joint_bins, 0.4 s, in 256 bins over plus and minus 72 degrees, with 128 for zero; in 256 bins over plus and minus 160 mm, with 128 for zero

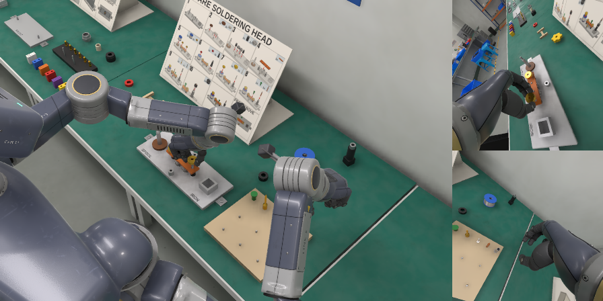R joints 75 76 -60 104 60 -91 31, 478 -395 192, 0 0 -100, 97 -26 0, 30, tips 15 24 124, 24 69 125, 6 69 125, -10 40 66, -22 39 59. L joints -18 89 -99 45 75 -114 144, 518 -27 76, 0 0 -100, -10 -100 0, 18, tips 16 -30 124, 24 -64 125, 6 -62 125, -10 -42 56, -22 -42 51. Torso joints 502. Base. Camera -175 -587 1097, 56 37 -74, 54 -84 0

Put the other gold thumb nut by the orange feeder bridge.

128 128 128 128 128 128 128 81 128 128 128 128 128 128 128 128 128 128 128 128 128 128 128 126 127 127 125 128 127 126 9 128 128 128 128 128 128 128 128 128 128 128 128 128 128 128 128 128 128 128
